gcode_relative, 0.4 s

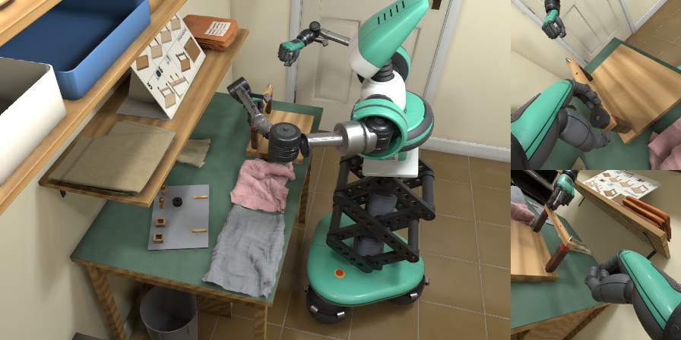R 477 -417 163, 31 41 -86, 53 68 51, 0, tips 35 65 102, 20 42 64, 5 40 64, -10 38 59, -22 37 55. L 504 2 174, 0 0 -100, 17 98 0, 50, tips 15 -14 125, 24 -79 125, 7 -79 126, -10 -41 63, -22 -40 58. Base. Camera 133 1469 1286, 18 -72 -67, -97 -25 0

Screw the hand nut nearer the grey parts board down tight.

T2 G91 G1 X0.4 Y0.0 Z0.6 A0.0 B0.0 C4.0 S50.3
T2 M100 (ring) 0.0 1.0 2.2
T2 M100 (little) 0.3 1.0 1.1
